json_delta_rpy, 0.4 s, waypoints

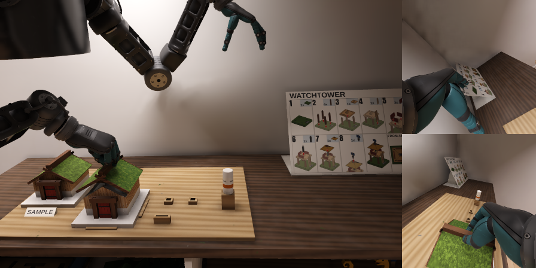R 101 58 148, 3 42 -91, 100 -6 0, 1, tips 16 37 124, 16 60 125, 7 45 63, -11 43 56. L 487 315 432, 0 0 -100, -100 0 0, 96, tips 15 12 123, 21 -106 124, 4 -106 125, -13 -107 122. Base. Camera 405 -710 456, -6 96 -29, 100 5 -4

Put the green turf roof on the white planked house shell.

{"right": {"position": {"x": 0.2, "y": -0.4, "z": -8.7}, "rotation": {"roll": -0.8, "pitch": -0.6, "yaw": 1.0}, "grip": 0.00, "thumb": {"thumb_x": 0.5, "thumb_y": 10.9, "thumb_z": -3.8}, "index": {"index_x": 1.4, "index_y": -9.8, "index_z": -3.3}, "middle": {"middle_x": 0.0, "middle_y": -0.5, "middle_z": 0.2}, "ring": {"ring_x": 0.5, "ring_y": -0.4, "ring_z": 0.4}}, "left": {"position": {"x": 0.0, "y": 0.2, "z": 0.3}}, "base": {"forward": -0.4, "left": 0.0, "turn_left": 0.0}}
